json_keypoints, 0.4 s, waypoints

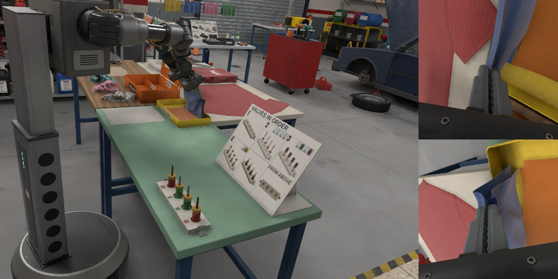R 716 -75 150, 51 -13 -85, -82 21 -53, 2. L 766 118 150, 51 -13 -85, -82 21 -53, 3. Base. Camera -495 -1384 697, 65 64 -41, 73 -67 11
{"right": {"points": [654.3, -58.4, 251.6, 725.1, -76.9, 155.8, 706.7, -72.2, 143.9]}, "left": {"points": [704.4, 133.8, 251.3, 756.9, 120.7, 143.5, 775.4, 115.9, 155.5]}, "base": [0.0, 0.0, 0.000]}

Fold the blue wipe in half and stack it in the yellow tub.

{"right": {"points": [634.6, -53.6, 238.3, 704.7, -72.0, 142.1, 687.5, -67.6, 131.0]}, "left": {"points": [686.0, 139.4, 239.1, 737.9, 126.4, 131.1, 757.5, 121.4, 143.7]}}
